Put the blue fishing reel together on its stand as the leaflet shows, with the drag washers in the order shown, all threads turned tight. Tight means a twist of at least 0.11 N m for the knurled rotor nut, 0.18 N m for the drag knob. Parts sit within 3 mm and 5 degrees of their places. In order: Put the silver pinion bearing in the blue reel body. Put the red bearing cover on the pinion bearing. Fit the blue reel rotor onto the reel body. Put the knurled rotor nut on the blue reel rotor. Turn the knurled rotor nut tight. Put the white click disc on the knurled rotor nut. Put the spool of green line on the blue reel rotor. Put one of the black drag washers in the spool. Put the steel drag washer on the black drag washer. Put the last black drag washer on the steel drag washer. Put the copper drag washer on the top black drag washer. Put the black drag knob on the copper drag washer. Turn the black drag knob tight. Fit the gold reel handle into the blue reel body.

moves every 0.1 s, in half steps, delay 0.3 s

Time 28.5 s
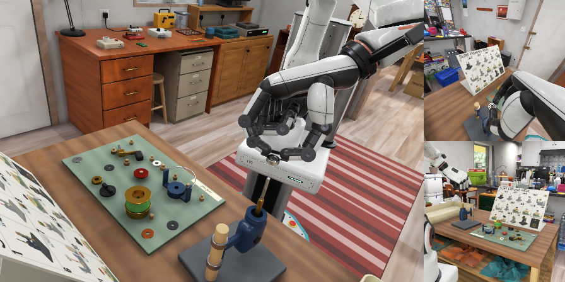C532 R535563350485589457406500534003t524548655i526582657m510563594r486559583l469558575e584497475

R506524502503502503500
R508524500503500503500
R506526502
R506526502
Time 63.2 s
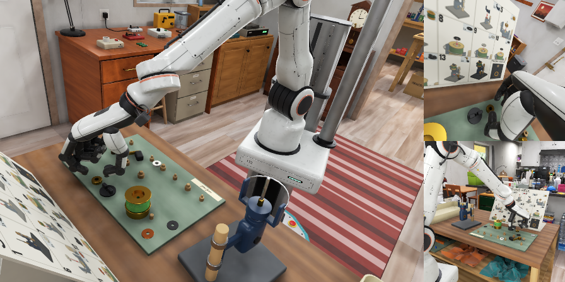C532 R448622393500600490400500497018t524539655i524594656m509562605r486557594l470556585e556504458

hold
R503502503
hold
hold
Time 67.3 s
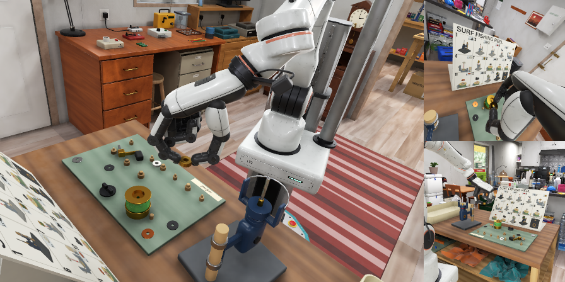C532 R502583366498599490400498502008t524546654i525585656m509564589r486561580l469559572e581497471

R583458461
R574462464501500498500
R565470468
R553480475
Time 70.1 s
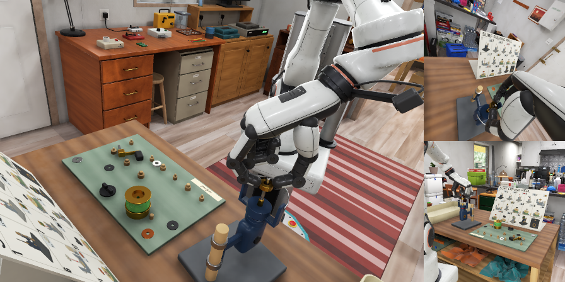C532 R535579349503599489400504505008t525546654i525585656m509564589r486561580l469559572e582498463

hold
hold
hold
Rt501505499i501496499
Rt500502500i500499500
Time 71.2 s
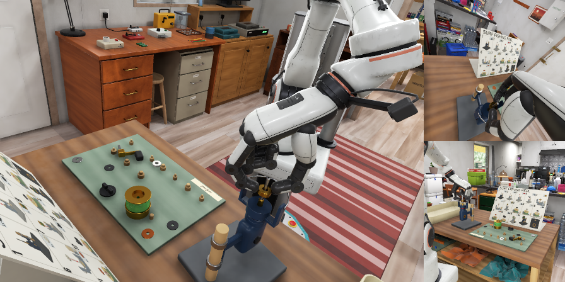C532 R536581350503599489400504505009t525545654i525586656m509564589r486561580l469559572e582498463

Rm500500509r500500506l501498507
Ri500501500m500499508r500500504l501499506
Rr500500503
Rr500500503l500500503
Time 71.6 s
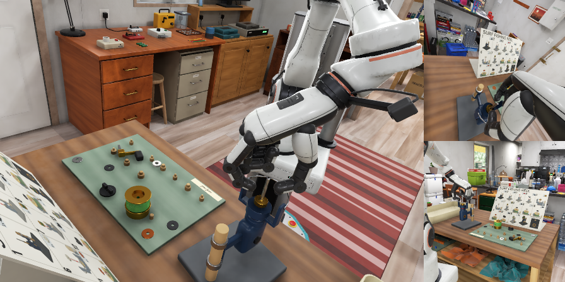C532 R536581350503599489400504505016t525540654i524592656m509563597r486558585l469557577e582498463

R504500501m500500501r500500503
R504494501m500500501r500500503
R504486501r500499502
R504474501l501500500
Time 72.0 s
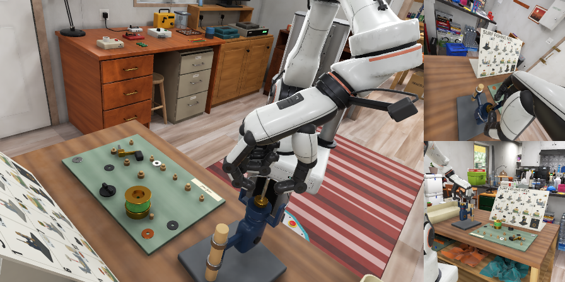C532 R536581350503599489400504505017t525540654i524593656m509562604r486558591l470555584e582498463

R504464501
R504454501
R504446501
R504446501
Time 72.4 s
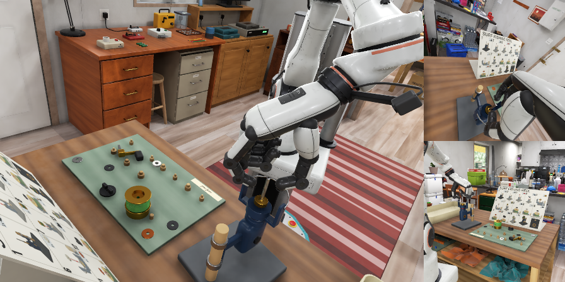C532 R536578350503599489400504505017t525540654i524593656m509561605r486557594l470555585e582498464

R503454503
R504474501
hold
hold
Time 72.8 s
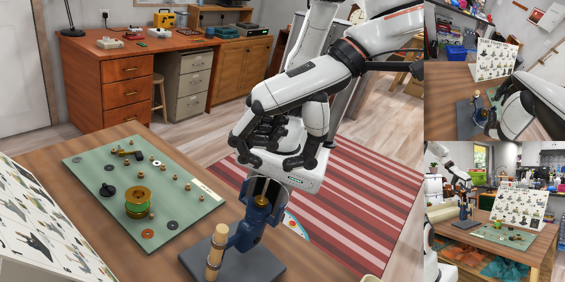C532 R535567350503599489400504505017t525540654i524593656m509561605r486557594l470555585e583498465

hold
Rt500501501i500500501
Rt518510504i499508504m500500508r500500502
Rt549531499i496551511m498516545r499500524l500499506
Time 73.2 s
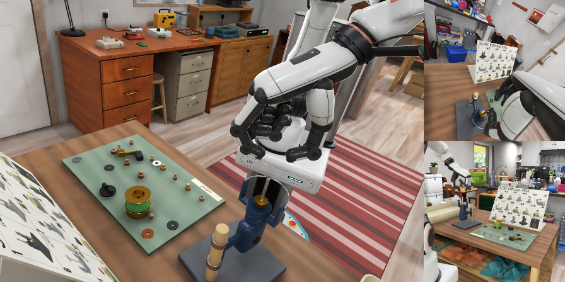C532 R535564349503599489400504505017t525540654i524593656m509561605r486557594l470555585e583498465

Rt564556483i506587497m495577572r494538568l495511541
Rt548574462i512588478m497638539r490612564l483559562
Rt509576451i512549477m500634488r491638519l470607533
Rt486553463i509517487r495603475l479603492
Rt489523480i505508492m501515488r500529484l491544485
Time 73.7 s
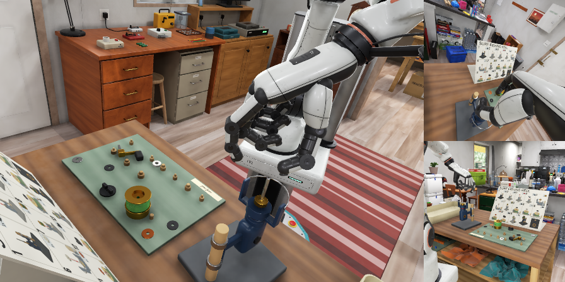C532 R535564349503599489400504505024t575569654i522647668m506582658r485560628l472555599e583498465

Rt491503501i504501500m500487511r500502498l498509493
Rt494489516i503488512m500429532r502459522l500489508
Rt485479524i503467526m501366498r507390510l511440517
Rt474472523i502462525m502369438r510365452l524395484
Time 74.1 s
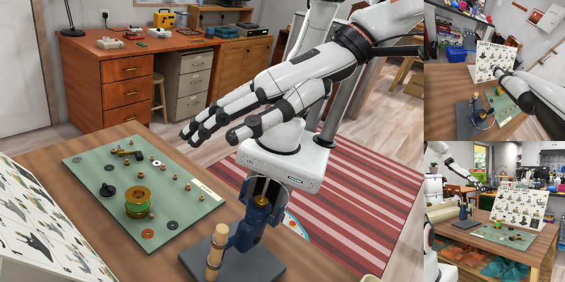C532 R535564350503599489400504505039t584646604i537698643m506714649r475698646l442666629e583498465

R503500503500500500500t472478514m501425418r507409416l524408441
Rt481488505i500488506r503472434l520459436
Rt492495501i500496502l506497466
R504502501t497497500m500501491l501501490
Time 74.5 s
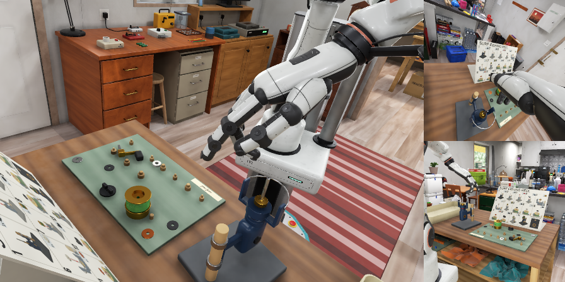C532 R536564350504599489400504505000t567625629i541669666m507573649r483579654l449593646e583498465

R508502500r500502494l500501495
R522498502502500499500r500502495l500500497
R538494504505500495500l500500498
R553492504506500493500t500499500
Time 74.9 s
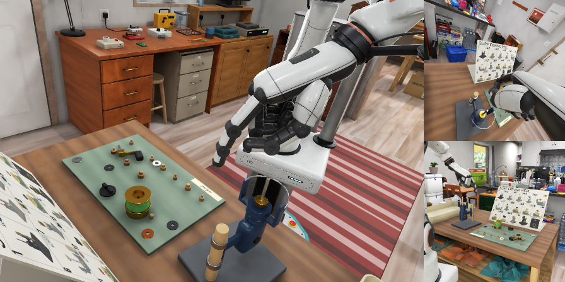C532 R535564350504599490400504505000t548613633i541657672m507556595r486551588l469553581e583498465

R562492507508500492500
R569490506508500492500
R567492506508498492500
R554504507508498492500
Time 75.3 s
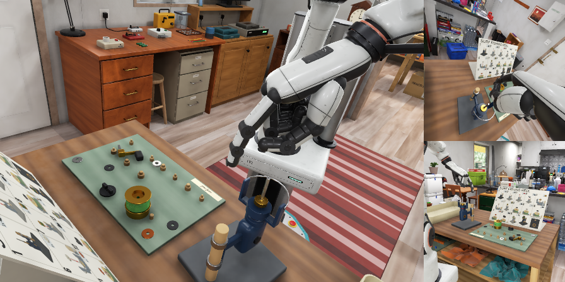C532 R542562350507599492400507505000t546611634i541656672m508557591r486553584l469553578e583498464

R540516505506500493500
R522522502
R510520503
R503514503
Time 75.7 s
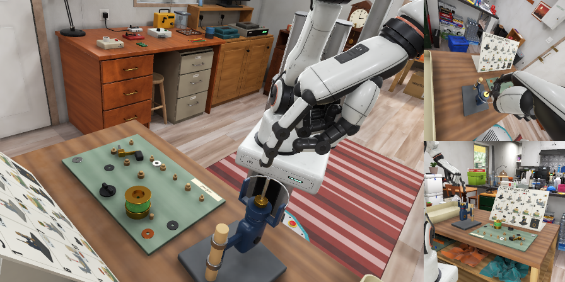C532 R555561352511599498401512505000t546611634i541656672m508557591r486553584l469553578e584498462

hold
hold
hold
hold
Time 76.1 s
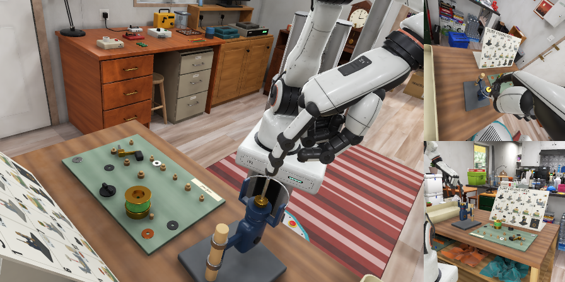C532 R558565352513599499401513506000t546611634i541656672m508557591r486553584l469553578e584499462

R504502501
R504504501
R504506501
hold
R504504501
R504504501
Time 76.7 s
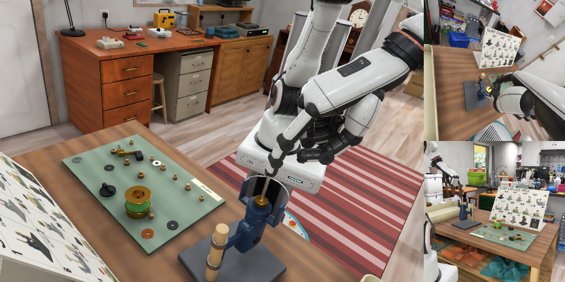C532 R558565352513599499401513506000t546611634i541656672m508557591r486553584l469553578e584499462

R504506501
hold
R503504503
R503504503
